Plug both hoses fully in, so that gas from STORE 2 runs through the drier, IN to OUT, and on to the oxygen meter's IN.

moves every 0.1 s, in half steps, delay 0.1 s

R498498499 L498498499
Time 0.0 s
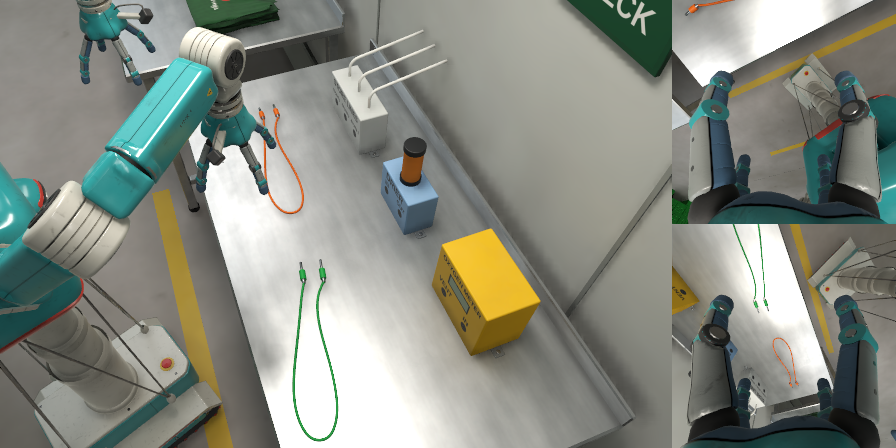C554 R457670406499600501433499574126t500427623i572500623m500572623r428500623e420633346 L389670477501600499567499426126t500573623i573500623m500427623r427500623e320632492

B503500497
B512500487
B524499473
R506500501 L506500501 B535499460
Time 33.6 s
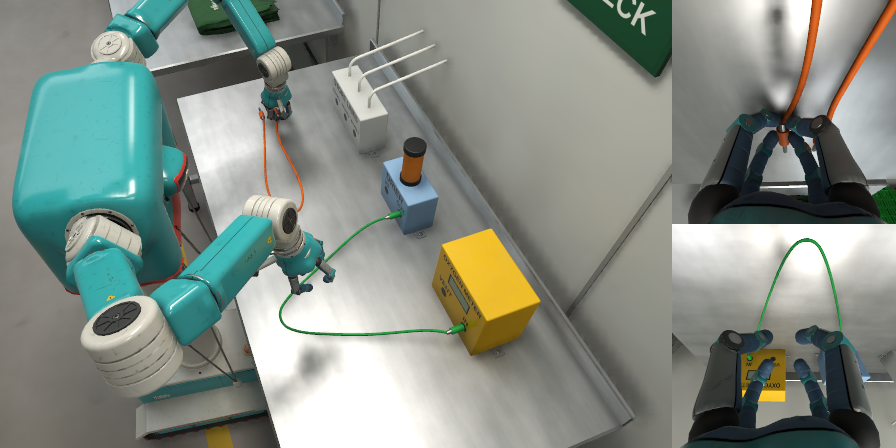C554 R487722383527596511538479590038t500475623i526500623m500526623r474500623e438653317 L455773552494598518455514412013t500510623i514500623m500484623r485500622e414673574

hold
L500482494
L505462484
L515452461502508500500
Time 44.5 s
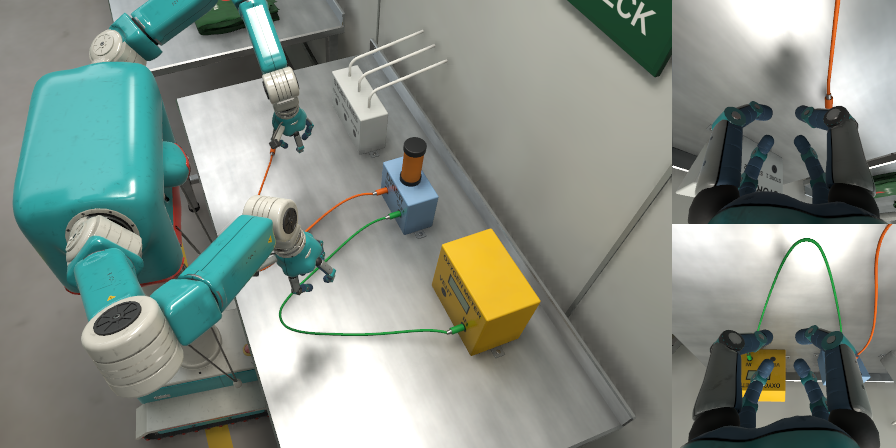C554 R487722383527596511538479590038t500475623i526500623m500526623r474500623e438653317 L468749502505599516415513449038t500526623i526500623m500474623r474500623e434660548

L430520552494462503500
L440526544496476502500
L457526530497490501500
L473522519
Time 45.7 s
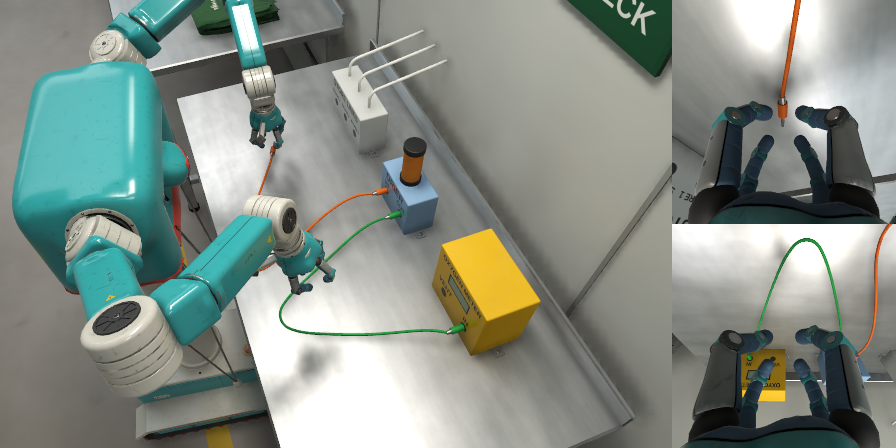C554 R487722383527596511538479590038t500475623i526500623m500526623r474500623e438653317 L454761513500599511427508432038t500526623i526500623m500474623r474500623e428664559

L499534497497498501500
L499530497
L501522498498500499500
L500514500t500496500i497500500m500504500r503500500
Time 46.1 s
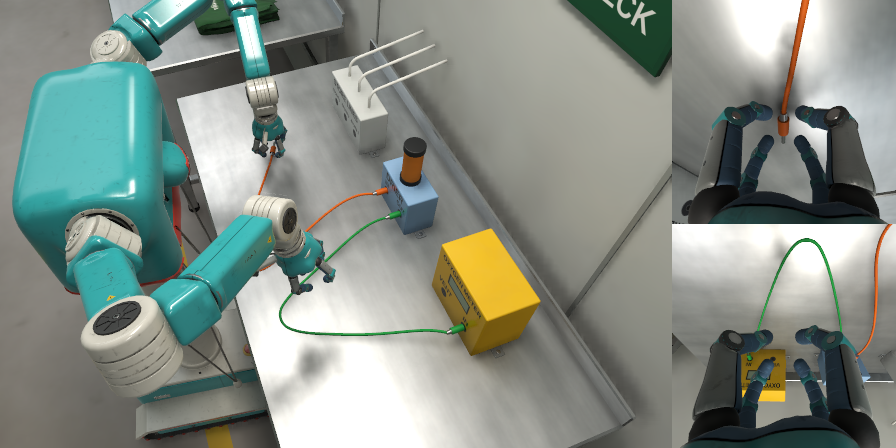C554 R487722383527596511538479590038t500475623i526500623m500526623r474500623e438653317 L454769512500600509428506431038t500526623i526500623m500474623r474500623e431670559

L497510501t500495500i496500500r504500500
L497508501t500495500m500505500
L498504499t500495500i496500500m500505500r504500500
L500502500t500495500i496500500m500505500r504500500
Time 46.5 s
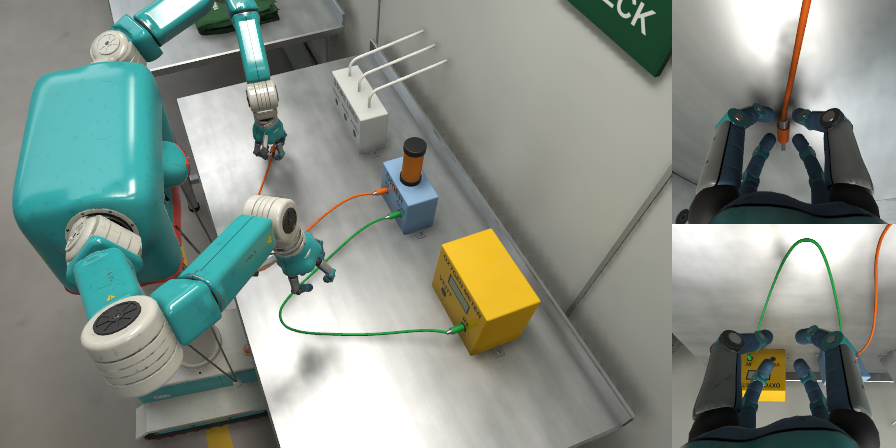C554 R487722383527596511538479590038t500475623i526500623m500526623r474500623e438653317 L454771512500600509428506431030t500521623i522500623m500478623r477500623e432672559

L500502500t500495500i496500500m500505500r504500500
L498502499t500495500i496500500m500505500r504500500
Lt500495500i496500500m500505500r504500500
Lt500495500i496500500m500505500r504500500
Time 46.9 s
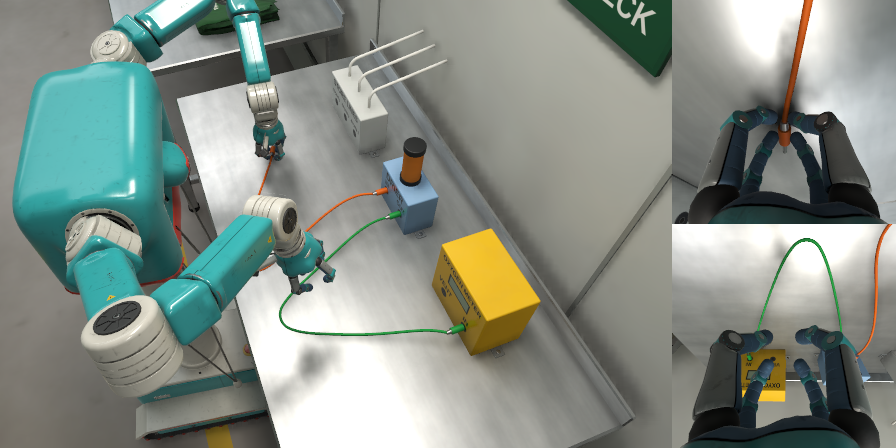C554 R487722383527596511538479590038t500475623i526500623m500526623r474500623e438653317 L454772512500600509428506431019t500515623i518500623m500483623r481500623e432673559

Lt500495500i496500500m500500499r499500500
L499498502t500500499i495500500m500500499
Lt500501499i495500500
Lt500496498i497500498m500506498r505500498
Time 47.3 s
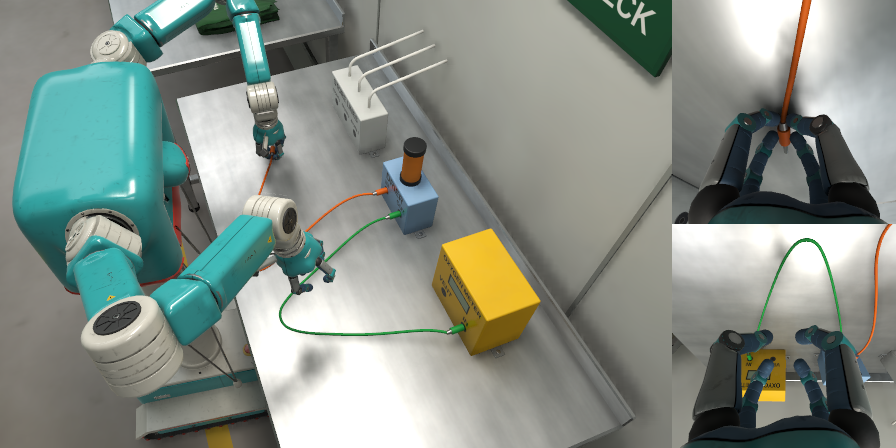C554 R487722383527596511538479590038t500475623i526500623m500526623r474500623e438653317 L454772512500600509428506431017t500513624i515500623m500482624r481500623e432673559

Lt500492497i493500496m500511496r510500497
Lt500489495i489500493m500515493r514500494
L498494499
L500478500
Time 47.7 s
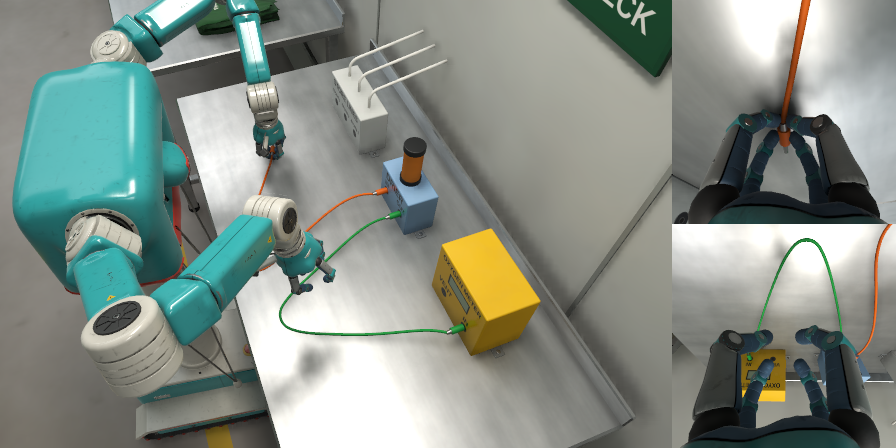C554 R487722383527596511538479590038t500475623i526500623m500526623r474500623e438653317 L454772512500600509428506431013t500511623i513500622m500485623r484500622e432673559

L505458503500502500500
L517446510503516499500
L525442517504532500500
L531454523507548500500e486468501
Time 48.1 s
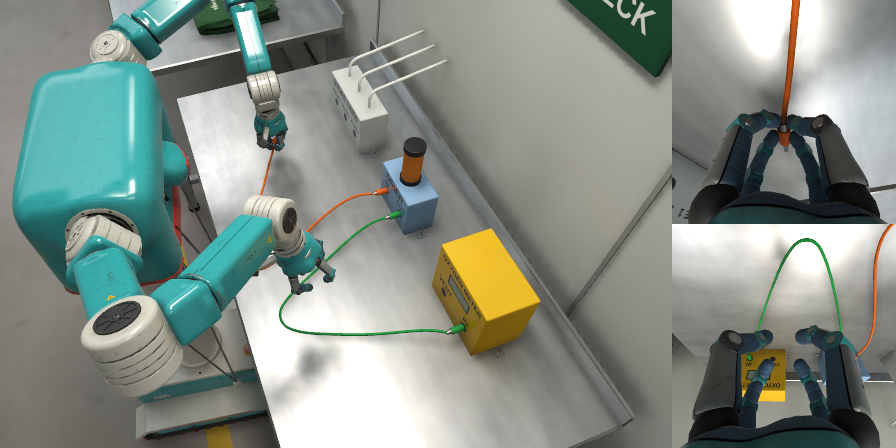C554 R487722383527596511538479590038t500475623i526500623m500526623r474500623e438653317 L456763514501599510422507437013t500511623i513500622m500485623r484500622e429668560

L533468524508560498500e489476498
L534480522509564496500
L534488525507566495500
L536494526507566495500
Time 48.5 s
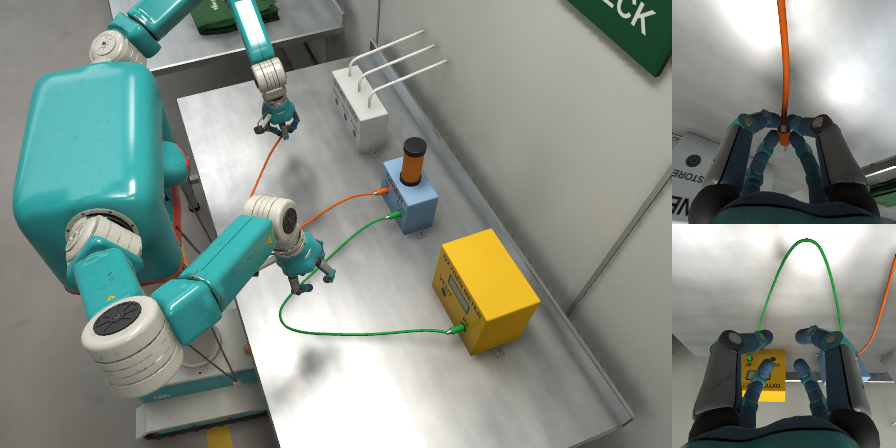C554 R487722383527596511538479590038t500475623i526500623m500526623r474500623e438653317 L464758519509599514403512477013t500511623i513500622m500485623r484500622e427663560

L536498526507564492500
L540500526507564492500
L546504529504564493500e491506511
L551510532504552493500
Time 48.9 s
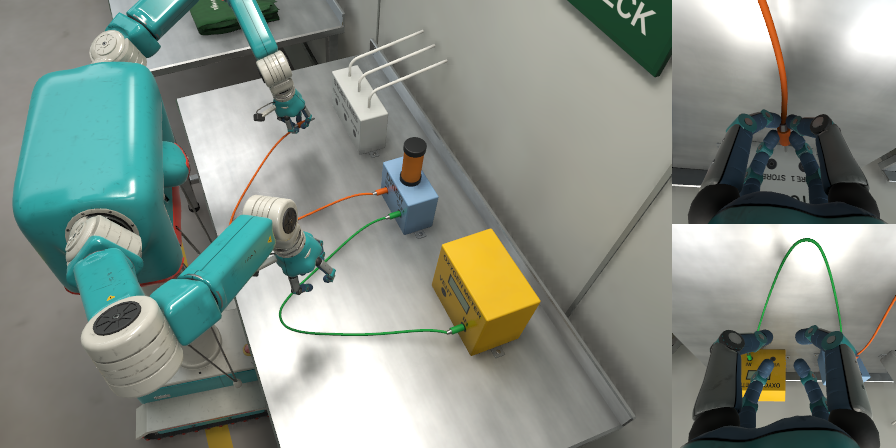C554 R487722383527596511538479590038t500475623i526500623m500526623r474500623e438653317 L473758525520597512405517525013t500511623i513500622m500485623r484500622e424664563

L555512532503538495500
L549512524501520498500
L537510517
L518504508
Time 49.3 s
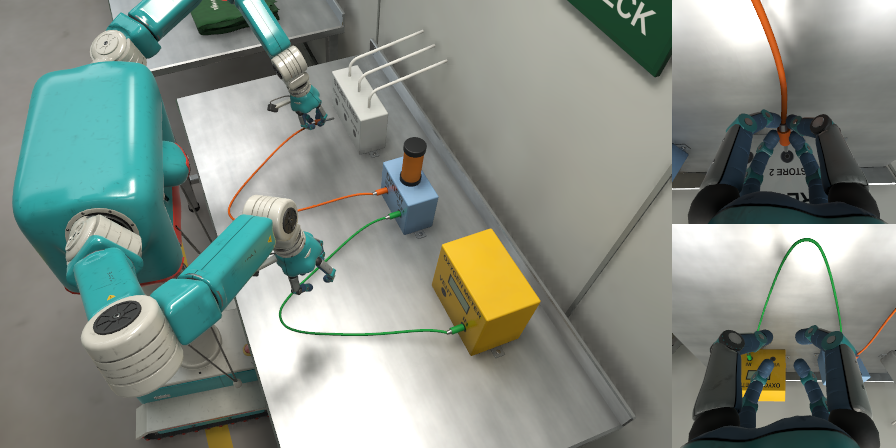C554 R487722383527596511538479590038t500475623i526500623m500526623r474500623e438653317 L484761531525596508414519547013t500511623i513500622m500485623r484500622e424667565

hold
hold
hold
hold
L502498501501502498500
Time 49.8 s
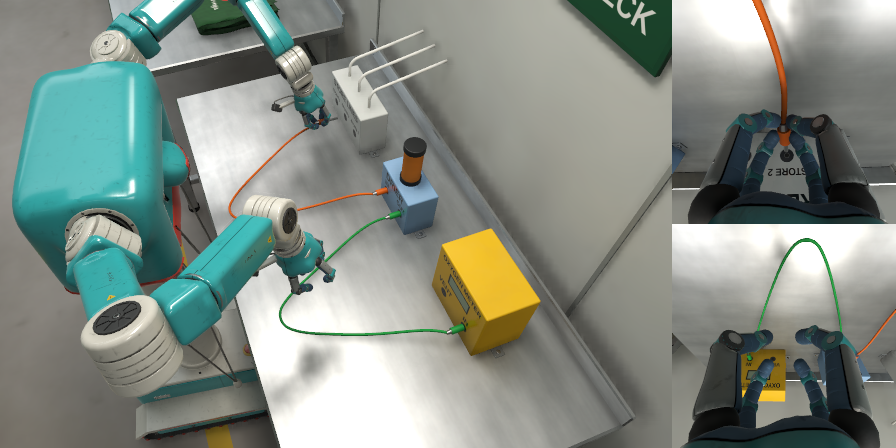C554 R487722383527596511538479590038t500475623i526500623m500526623r474500623e438653317 L486761531526596508413519546013t500511623i513500622m500485623r484500622e425669564

L505500503502502497500
L505502503
L506502501500500496500
L508500502
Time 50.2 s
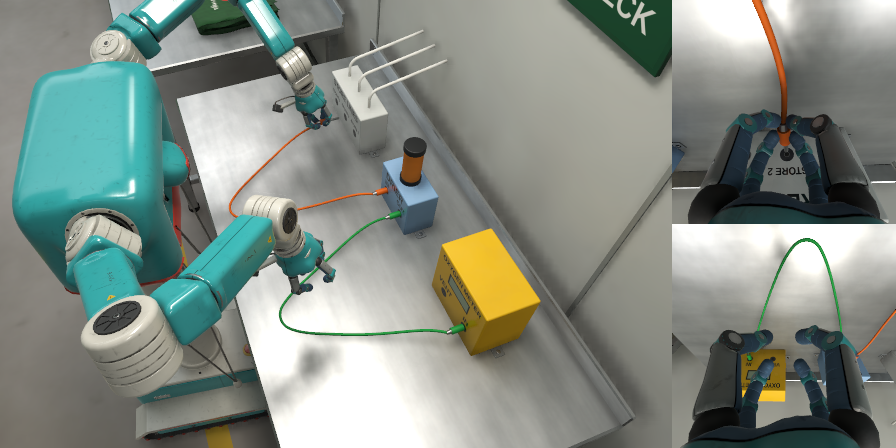C554 R487722383527596511538479590038t500475623i526500623m500526623r474500623e438653317 L487762532527596509414520547013t500511623i513500622m500485623r484500622e426669564

L505500503502502497500
L505500503502502497500
L505502503
L508500502499500497500
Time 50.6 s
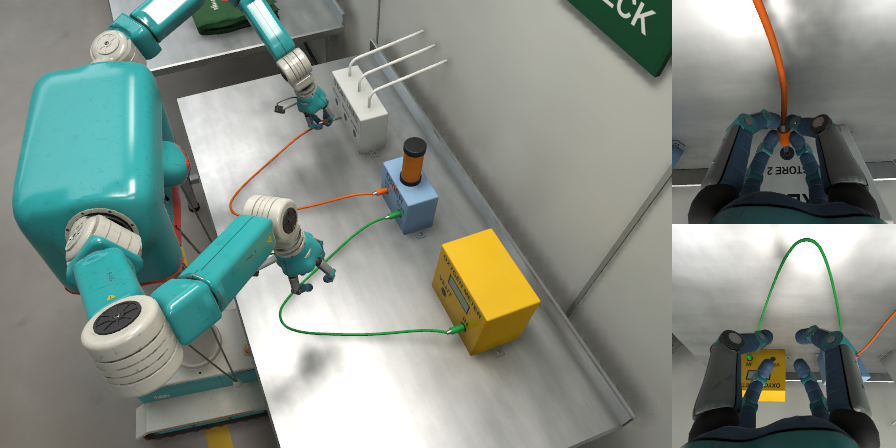C554 R487722383527596511538479590038t500475623i526500623m500526623r474500623e438653317 L489762533530595510415522548013t500511623i513500622m500485623r484500622e426670564

L508498502
L507498504
L509498505
L510496503
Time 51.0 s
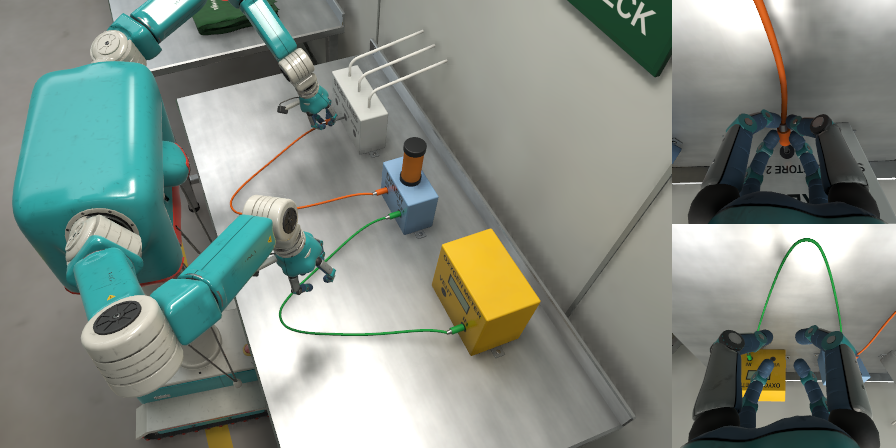C554 R487722383527596511538479590038t500475623i526500623m500526623r474500623e438653317 L491763533531595509415523548013t500511623i513500622m500485623r484500622e427671564

L510496503
L510496503
L508496502
L503498502
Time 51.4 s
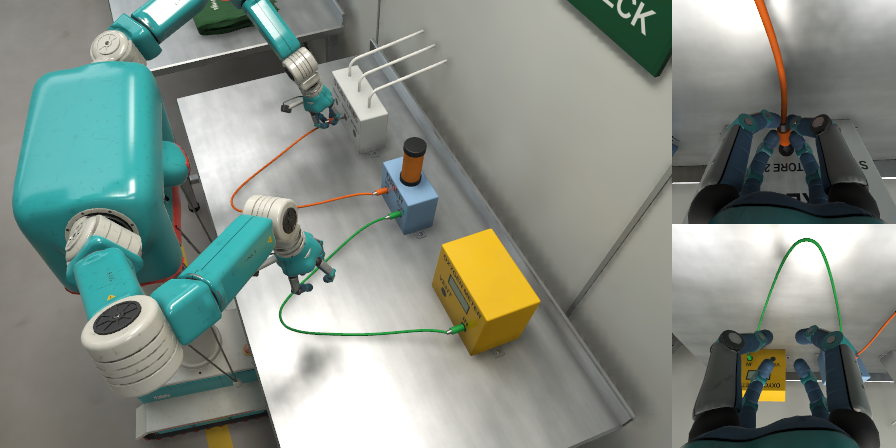C554 R487722383527596511538479590038t500475623i526500623m500526623r474500623e438653317 L493763534531595509415523548013t500511623i513500622m500485623r484500622e427671563

L502498501
hold
hold
L508496502t500483490i478500486m500525485r523500486
L513496505t500472479i465500469m500538468r536500470
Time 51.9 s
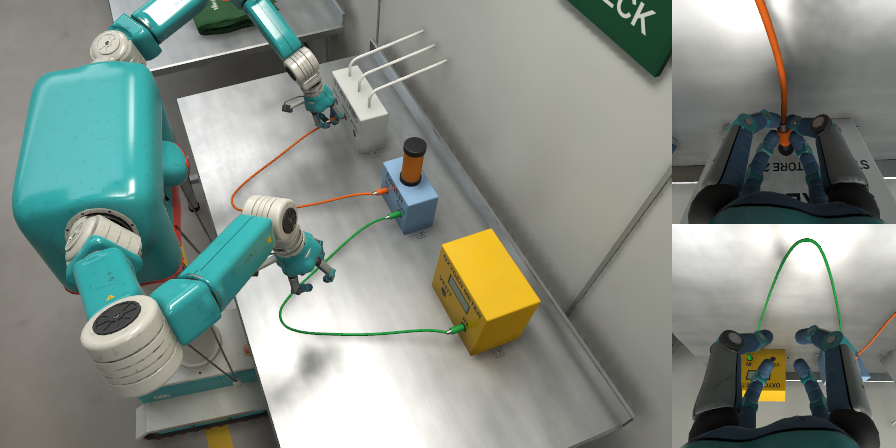C554 R487722383527596511538479590038t500475623i526500623m500526623r474500623e438653317 L493763535531595509415523548013t500511623i513500622m500485623r484500622e427672563

L518496506t500467471i460500457m500543456r542500458
L519496507
L518496506
L521494508i461500459
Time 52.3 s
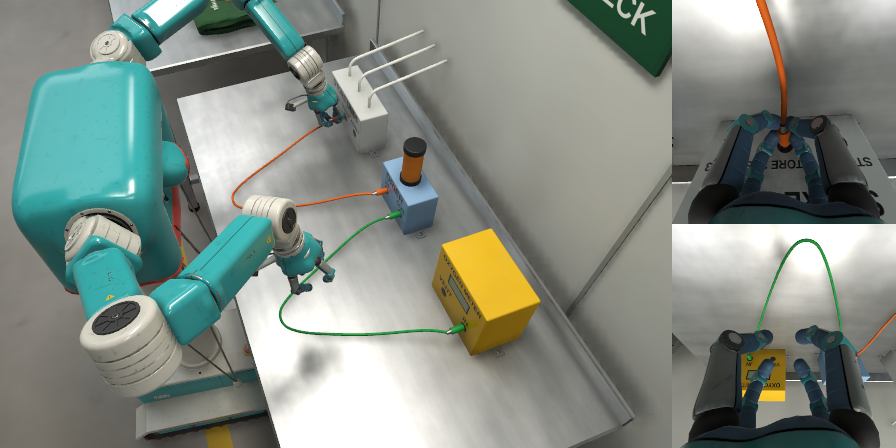C554 R487722383527596511538479590038t500475623i526500623m500526623r474500623e438653317 L495763536530595509415522548010t500509622i511500621m500486622r485500622e428672563

L525496508502500497500
L529496510503500495500
L531494511503502490500
L527494509503502490500
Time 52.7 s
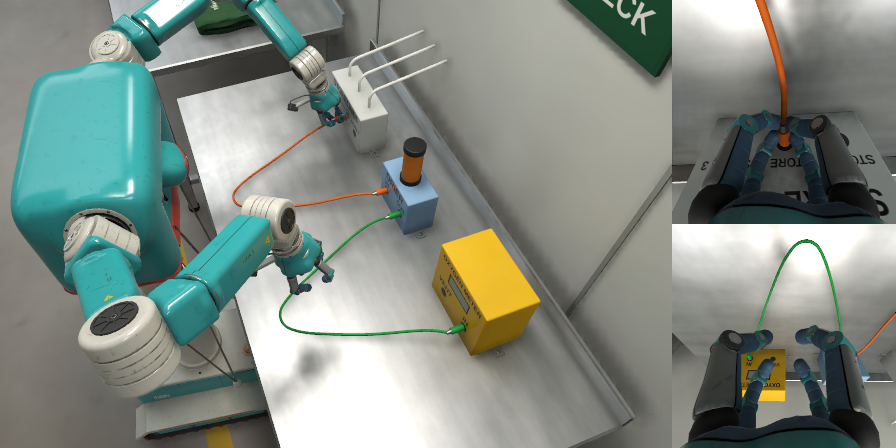C554 R487722383527596511538479590038t500475623i526500623m500526623r474500623e438653317 L498763536531594511415523548010t500509622i511500621m500486622r485500622e429673562

L521494508502500492500
hold
L523492509
hold
hold
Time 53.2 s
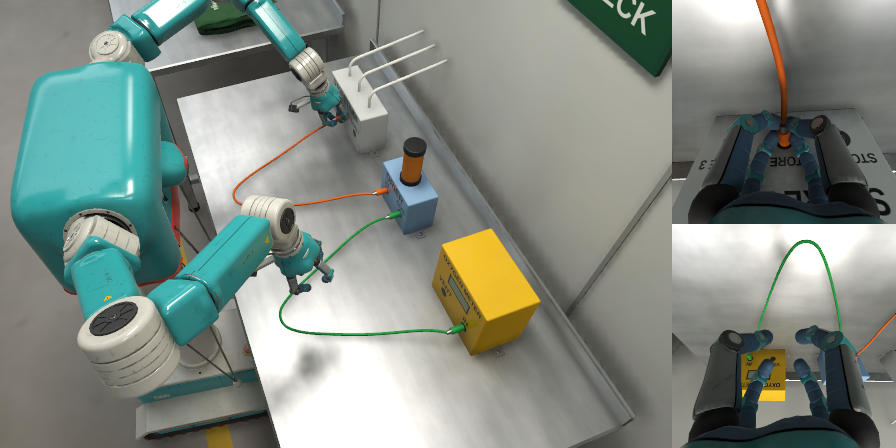C554 R487722383527596511538479590038t500475623i526500623m500526623r474500623e438653317 L498763537534593512416524548010t500509622i511500621m500486622r485500622e429673562

L513494505
L504496500e498492499
L498496499e498492499
L495496497e497496501
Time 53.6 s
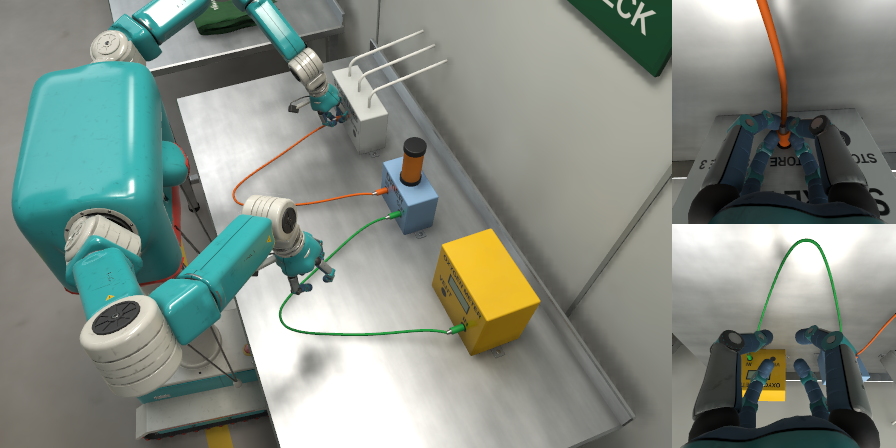C554 R487722383527596511538479590038t500475623i526500623m500526623r474500623e438653317 L498763536535593512416525548010t500509622i511500621m500486622r485500622e429672562

Le497496501
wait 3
L497496498t500473476i465500465m500540463r539500464
L498496499t500488490i480500485m500524483r524500484
Lt500509499i505500499m500499498r500500498
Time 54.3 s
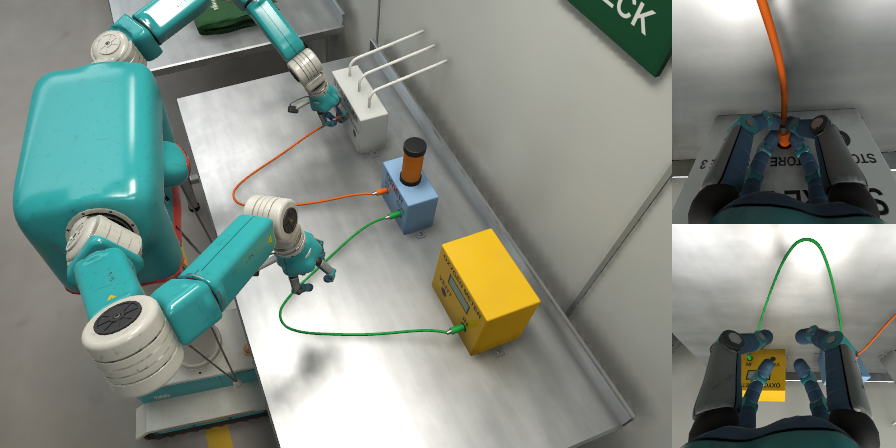C554 R487722383527596511538479590038t500475623i526500623m500526623r474500623e438653317 L498763536535593512416526548010t500509621i511500621m500486622r485500622e429672562

L497492498t500517502i515500502m500489501r490500501
L489482496t500518502i516500502m500487501r488500501
L481466493i515500503m500487502r488500502
L466452487t500504501i506500501m500495501r495500501
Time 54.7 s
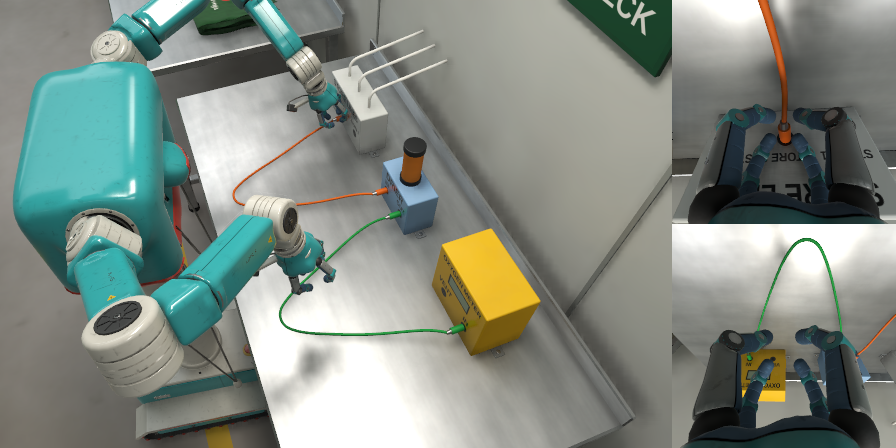C554 R487722383527596511538479590038t500475623i526500623m500526623r474500623e438653317 L497761536535593512416526549035t500525623i523500622m500476622r476500623e428671562

L453440482t500499500i501500500r499500500
L439434478499500502500i498500500m500502500r502500500
L430436473498500503500
L430444473498500503500r501500500
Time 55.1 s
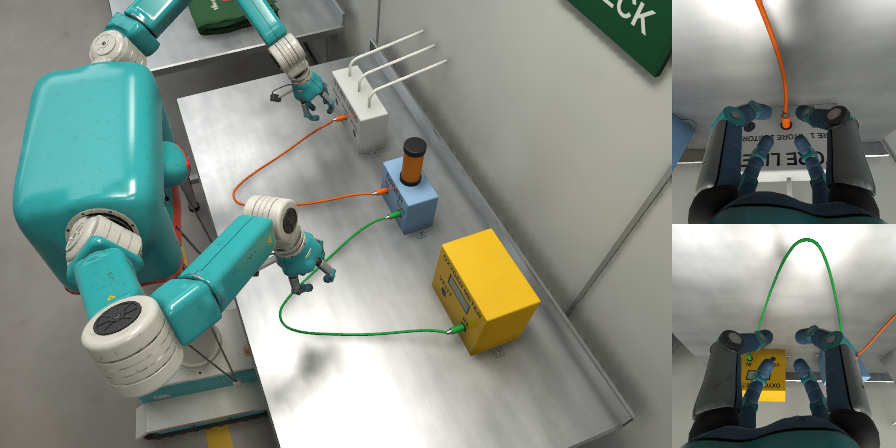C554 R487722383527596511538479590038t500475623i526500623m500526623r474500623e438653317 L486748532535593511416526549039t500526623i527500623m500474623r474500623e421663565

L437456477498500503500
L453470482e474478505
L468482488e486484501
L482490494
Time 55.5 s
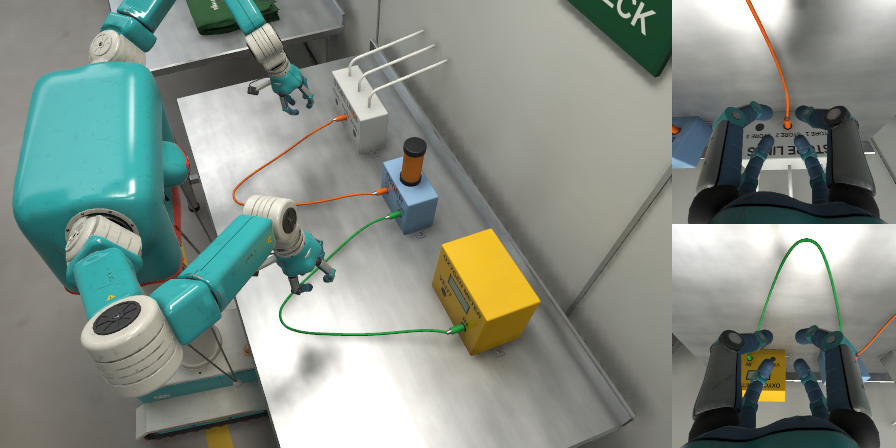C554 R487722383527596511538479590038t500475623i526500623m500526623r474500623e438653317 L474740527533594510416525549038t500526623i526500623m500474623r474500623e413656568

hold
hold
hold
L498498499
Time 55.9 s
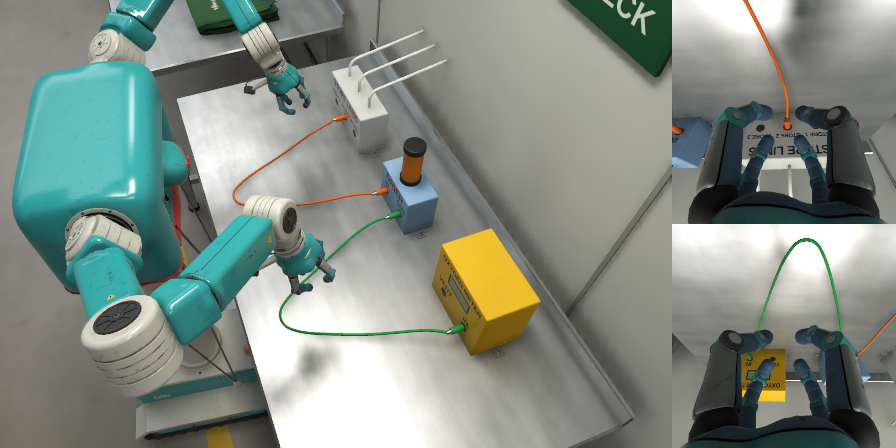C554 R487722383527596511538479590038t500475623i526500623m500526623r474500623e438653317 L472740527533594510416525548038t500526623i526500623m500474623r474500623e412655568

L498498499
hold
hold
hold
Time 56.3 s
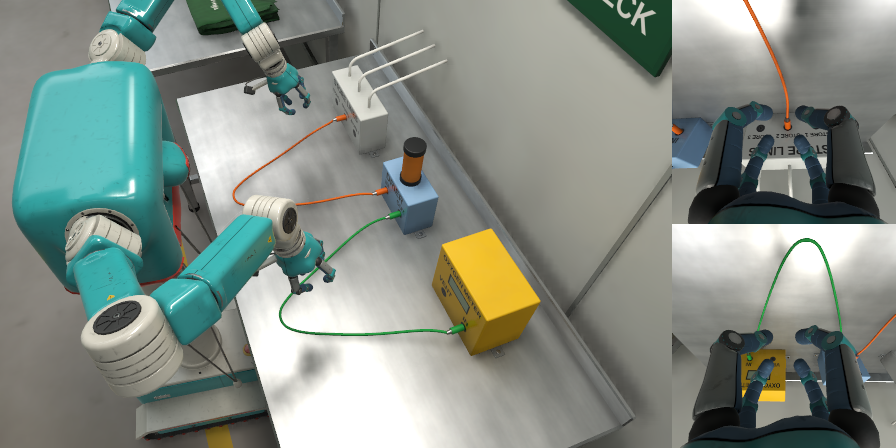C554 R487722383527596511538479590038t500475623i526500623m500526623r474500623e438653317 L472740526533594510416524548038t500526623i526500623m500474623r474500623e412655568

done
